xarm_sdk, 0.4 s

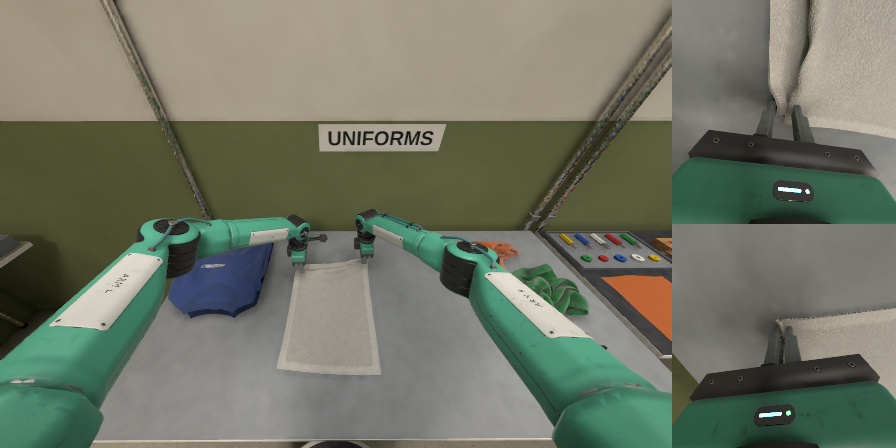R 755 -115 824, -1 0 -100, -100 -3 1, 4. L 714 135 828, -1 0 -100, -100 -2 1, 24. Base. Head 0 40. Camera 143 0 1536, 76 0 -65, 0 -100 0
right.set_servo_cartesian([755.3, -114.6, 824.0, 179.6, -0.2, -88.5])
right.set_gripper_position(35)
left.set_servo_cartesian([713.9, 135.3, 828.1, 179.4, 0.2, -88.8])
left.set_gripper_position(189)
base.move(0.0, 0.0, 0.0)
head.move(0.0, 39.9)

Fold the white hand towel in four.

right.set_servo_cartesian([755.2, -114.4, 823.9, 179.7, -0.2, -88.6])
right.set_gripper_position(0)
left.set_servo_cartesian([735.6, 137.3, 826.0, 179.5, 0.3, -88.8])
left.set_gripper_position(188)
base.move(0.0, -0.1, 0.0)
